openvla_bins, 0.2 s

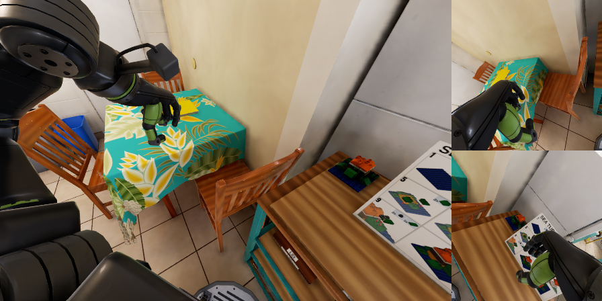R 364 103 191, -1 75 67, 58 -54 61, 45, tips 14 17 125, 21 76 125, 4 77 126, -13 77 122, -28 79 109. L -132 -38 353, 1 75 67, -20 65 -73, 28, tips 16 -17 106, 16 -77 108, 6 -44 74, -10 -40 66, -21 -39 60. Base. Head 24 41. Camera 1360, 0 -75 -66

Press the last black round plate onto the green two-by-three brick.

done
